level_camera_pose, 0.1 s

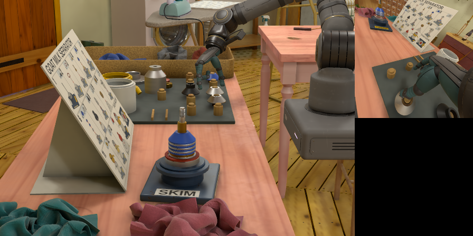R 97 440 1682, 20 92 -35, -87 -1 -50, 43, tips 12 1 104, 13 78 105, 5 37 62. Base. Camera 1343, 0 31 95, 100 0 0
R524610670520592465413499450043t500500500i500500500m500500500 B500500500

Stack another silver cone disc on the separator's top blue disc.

R529613678520592465413500450044t500501500
